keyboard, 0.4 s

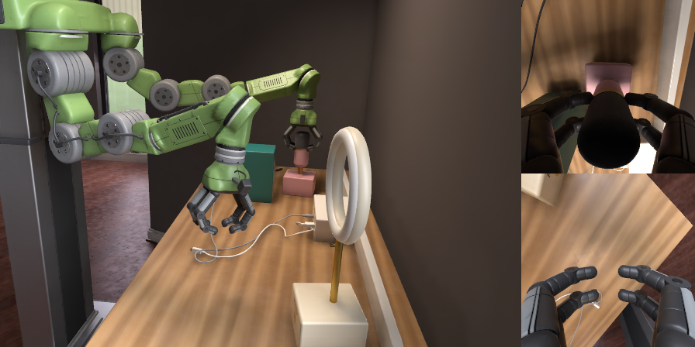R -71 382 799, -12 99 -7, -86 -14 -49, 26, tips 18 -21 130, 18 21 131, -18 21 131, -18 -21 131. L 161 373 1468, 0 100 0, 98 0 -21, 39, tips 18 28 131, 18 -27 130, -18 -25 130, -18 26 130. Base. Camera 1292, 1 30 95, 100 -4 0

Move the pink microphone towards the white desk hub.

R> l1 L> r2 w1 x15
